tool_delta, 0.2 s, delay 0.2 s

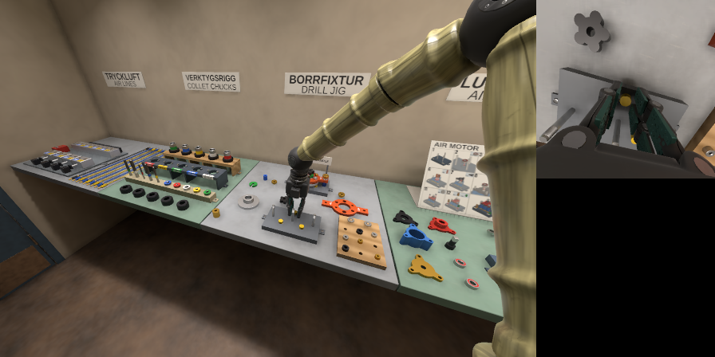R 112 497 580, 0 100 0, 94 0 -35, 24. Base. Head -2 31. Camera 535, 0 51 86, 100 0 0

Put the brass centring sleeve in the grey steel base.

R500500489500500500496 B500500500 E501500
